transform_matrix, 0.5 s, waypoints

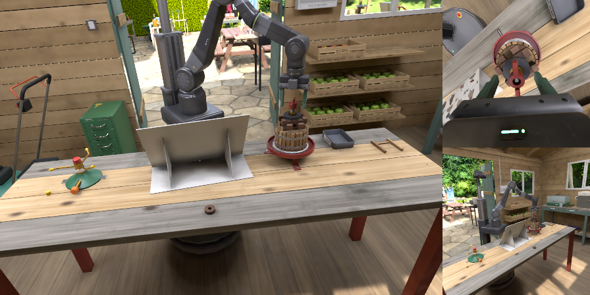R 553 230 250, 0 0 -100, 82 57 0, 78. Base. Camera 1309 -538 663, -76 42 -50, 52 85 -7
matrix: -0.567 0.824 -0.004 0.553 0.824 0.567 -0.003 0.230 0.000 -0.005 -1.000 0.250; gripper: 0.078
base: 0.000 0.000 0.000

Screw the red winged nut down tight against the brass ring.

matrix: -0.568 0.823 -0.004 0.546 0.823 0.568 -0.003 0.207 0.000 -0.005 -1.000 0.270
